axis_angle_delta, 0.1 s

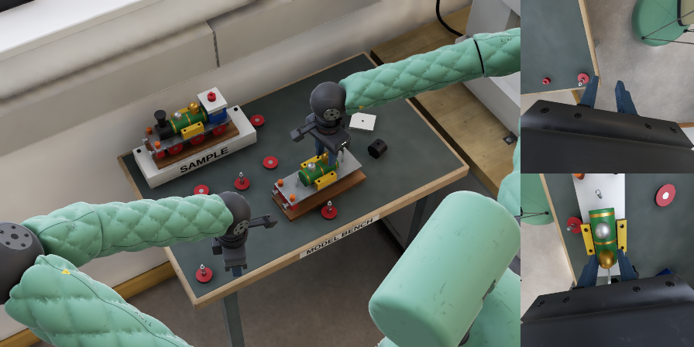R 647 -370 130, 0 0 -100, 100 -6 0, 34. L 555 11 172, 1 0 -100, -82 58 -1, 31. Base. Camera -73 438 1552, 45 -37 -81, -67 -74 -4

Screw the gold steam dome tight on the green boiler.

right position: 0.0 0.0 0.0; rotation: 0.01 0.00 -1.00 8.0; gripper: 1.6
left position: 0.0 0.0 0.0
base: 0.0 0.0 0.0
